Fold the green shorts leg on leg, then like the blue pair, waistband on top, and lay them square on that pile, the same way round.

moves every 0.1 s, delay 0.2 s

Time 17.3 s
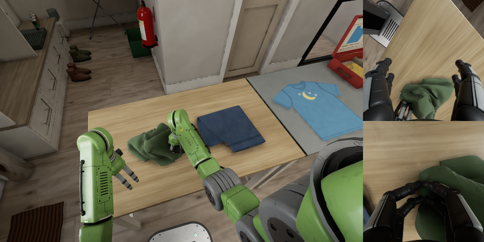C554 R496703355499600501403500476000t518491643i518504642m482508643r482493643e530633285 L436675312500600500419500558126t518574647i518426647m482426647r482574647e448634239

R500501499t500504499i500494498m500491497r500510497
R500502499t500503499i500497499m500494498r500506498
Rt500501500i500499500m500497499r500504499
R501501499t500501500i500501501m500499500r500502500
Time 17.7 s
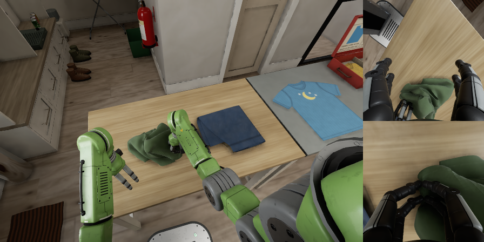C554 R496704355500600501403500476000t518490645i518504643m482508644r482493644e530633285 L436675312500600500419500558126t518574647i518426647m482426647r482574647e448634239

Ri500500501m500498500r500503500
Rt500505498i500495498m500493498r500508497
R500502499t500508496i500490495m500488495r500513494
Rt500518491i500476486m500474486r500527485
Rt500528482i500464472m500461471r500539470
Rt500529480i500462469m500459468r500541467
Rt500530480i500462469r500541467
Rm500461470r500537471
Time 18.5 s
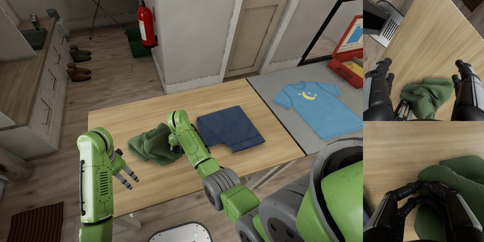C554 R496704355499600501403500476000t519492645i518504643m482508644r482494644e530633285 L436675312500600500419500558126t518574647i518426647m482426647r482574647e448634239

hold
hold
Rr500537470
Rm500461469
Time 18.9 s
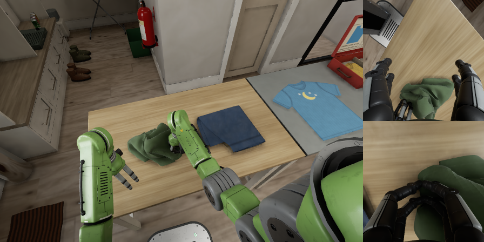C554 R496704355499600501403500476000t519492645i518503643m482506644r482497643e530633285 L436675312500600500419500558126t518574647i518426647m482426647r482574647e448634239

R500499499
R501497499
R502494499
R502488499
R501482498
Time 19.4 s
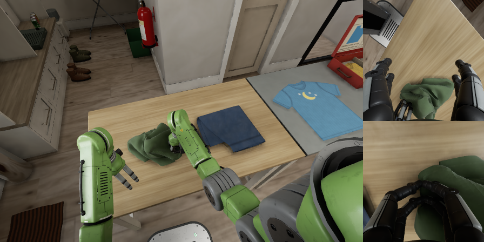C554 R496703354500600501403500476000t519492645i518503643m482506644r482497643e530633285 L436675312500600500419500558126t518574647i518426647m482426647r482574647e448634239

R501480498499499499500
R501480499
R500480499
R501480499
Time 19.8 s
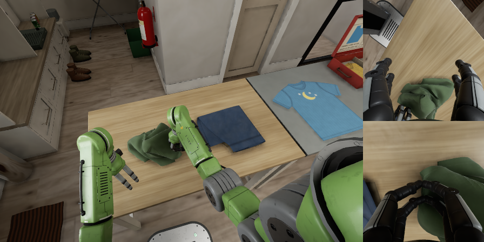C554 R497696354500600500403500475000t519492645i518503643m482506644r482497643e530631284 L436675312500600500419500558126t518574647i518426647m482426647r482574647e448634239

R501480499
R501480499
R501484499
R501489499
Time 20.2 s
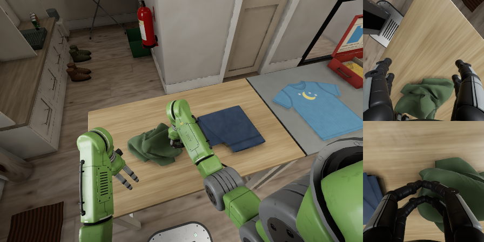C554 R497687354500600500403500475000t519492645i518503643m482506644r482497643e530629284 L436675312500600500419500558126t518574647i518426647m482426647r482574647e448634239

R500493499
Ri500464471
hold
Rt500496503i500506505m500504503r500495504
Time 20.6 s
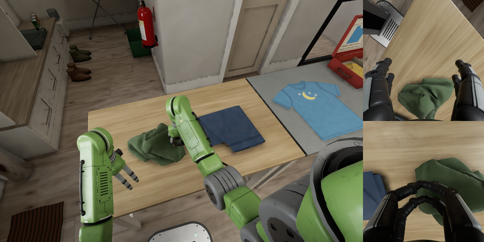C554 R497683354500600500403500475000t519493644i518502642m482506644r482497643e530628285 L436675312500600500419500558126t518574647i518426647m482426647r482574647e448634239

Rt500499503i500503505m500500503r500498504
Rt500501502i500502504r500499503
Rt500505500m500496500
Rt500511495i500485493m500485493r500515493
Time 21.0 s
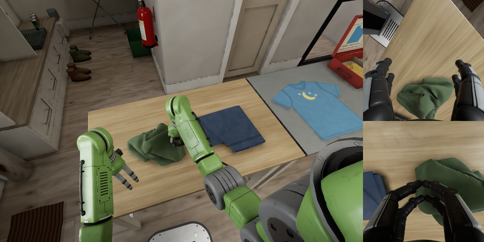C554 R497683354500600500403500475000t519491647i518505646m482508647r482494646e530628285 L436675312500600500419500558126t518574647i518426647m482426647r482574647e448634239

Rt500522487i500469480m500469481r500531481
Rt500515492i500478488m500478488r500522488
Rt500507497i500490495m500489495r500510495
Rt500502499i500496498m500496498r500504498
R500501497500499500500t500497499i500502499m500502499r500497499
R500503495500497500500t500484501i500516501m500515501r500484501
R499506493500496500500t500475500i500527500m500525500r500473500
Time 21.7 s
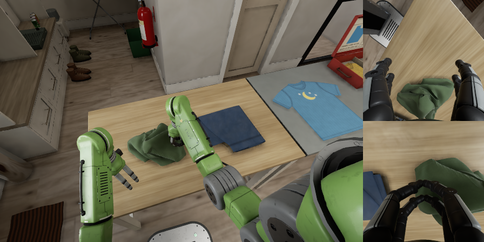C554 R497683354500600500403500475000t519493647i518505647m482507647r482495646e530628285 L436675312500600500419500558126t518574647i518426647m482426647r482574647e448634239

R499509491500495500500t500477500i500527500m500524500r500474500
R499512490500493500500i500517499
R499513491500492501500t500496500i500507500r500493500
R499512493500493501500m500502500
